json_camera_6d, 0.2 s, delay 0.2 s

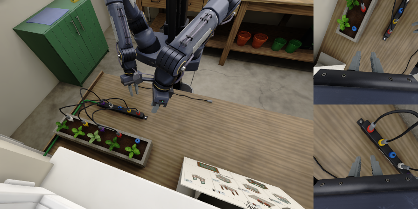R -130 -67 859, 6 81 59, -84 36 -41, 24. L -10 9 601, -23 61 76, -4 -78 62, 24. Base. Camera 776, -6 -54 -84
{"right": {"position": [-0.130, -0.067, 0.859], "rotation": [0.539, 0.471, -0.698, -0.840, 0.358, -0.407], "gripper": 0.024}, "left": {"position": [-0.010, 0.009, 0.601], "rotation": [-0.972, -0.109, -0.206, -0.043, -0.785, 0.618], "gripper": 0.024}, "base": [0.000, 0.000, 0.000]}

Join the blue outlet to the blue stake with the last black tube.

{"right": {"position": [-0.132, -0.094, 0.882], "rotation": [0.689, 0.568, -0.450, -0.720, 0.468, -0.512], "gripper": 0.024}, "left": {"position": [0.080, -0.025, 0.645], "rotation": [-0.998, -0.023, 0.055, 0.052, -0.784, 0.619], "gripper": 0.024}, "base": [0.000, 0.000, 0.000]}
